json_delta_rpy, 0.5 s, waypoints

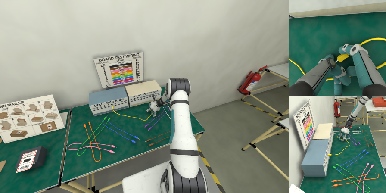R 706 -126 864, 44 35 -83, -65 -51 -56, 39, tips 0 28 99, 18 -7 147, 16 22 109, -16 22 108, -17 -6 146. Base. Camera 22 159 1732, 69 -24 -68, -32 -95 0

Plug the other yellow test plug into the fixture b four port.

{"arm": {"position": {"x": -1.2, "y": -0.5, "z": 28.5}, "rotation": {"roll": 0.0, "pitch": 0.1, "yaw": 0.0}, "thumb": {"thumb_x": 0.0, "thumb_y": 0.1, "thumb_z": 0.4}, "index": {"index_x": 0.0, "index_y": 1.3, "index_z": 0.1}, "middle": {"middle_x": -0.5, "middle_y": 0.0, "middle_z": 0.3}, "ring": {"ring_x": 0.5, "ring_y": 0.2, "ring_z": -0.4}, "little": {"little_x": 0.4, "little_y": 0.8, "little_z": 0.0}}}
